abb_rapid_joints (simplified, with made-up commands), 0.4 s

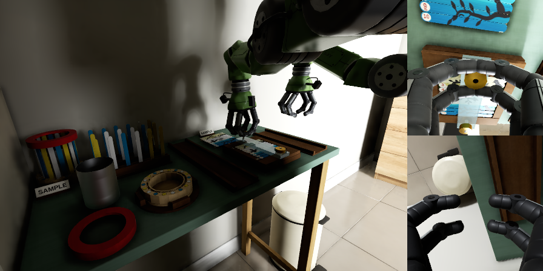R joints 10 -16 51 80 117 152 30, 448 -263 79, 0 0 -100, 24 97 0, 32, tips 19 -24 131, 18 24 131, -18 23 130, -18 -23 130. L joints -27 -5 74 22 42 -116 164, 475 -21 45, -7 -3 -100, 14 -99 2, 0, tips 18 6 130, 18 -4 130, -18 -5 131, -18 6 131. Torso joints 710. Base. Camera -18 440 280, 81 -50 -33, -54 -84 -4
T_ROB_R: MoveAbsJ [10.1,-16.2,50.8,80.1,116.7,151.9,30.3], v10, fine, tool0;
T_ROB_R: g_MoveTo 31.6;
T_ROB_R: Set_thumb [19.0,-24.0,130.5];
T_ROB_R: Set_index [18.4,23.6,130.8];
T_ROB_R: Set_middle [-18.4,23.0,130.5];
T_ROB_R: Set_ring [-18.4,-22.9,130.2];
T_ROB_L: MoveAbsJ [-27.0,-4.9,74.4,22.3,42.3,-116.2,163.8], v10, fine, tool0;
T_ROB_L: g_MoveTo 0.0;
T_ROB_L: Set_thumb [18.5,5.9,129.8];
T_ROB_L: Set_index [18.4,-3.7,129.7];
T_ROB_L: Set_middle [-18.4,-5.3,130.9];
T_ROB_L: Set_ring [-18.4,5.8,131.0];
Set_torso [710.0];
Set_base [0.0,0.0,0.0];

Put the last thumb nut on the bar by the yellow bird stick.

T_ROB_R: MoveAbsJ [10.1,-16.1,50.7,80.0,116.7,151.9,30.3], v10, fine, tool0;
T_ROB_R: g_MoveTo 31.9;
T_ROB_R: Set_thumb [19.0,-24.4,130.7];
T_ROB_R: Set_index [18.4,23.7,130.8];
T_ROB_R: Set_middle [-18.4,22.9,130.2];
T_ROB_R: Set_ring [-18.4,-23.1,130.0];
T_ROB_L: MoveAbsJ [-26.9,-4.7,72.8,22.5,41.5,-114.4,162.7], v30, fine, tool0;
T_ROB_L: Set_thumb [18.4,2.7,127.8];
T_ROB_L: Set_index [18.4,2.9,125.7];
T_ROB_L: Set_middle [-18.4,4.1,125.2];
T_ROB_L: Set_ring [-18.4,-3.8,125.3];
Set_base [-0.1,0.0,0.0];
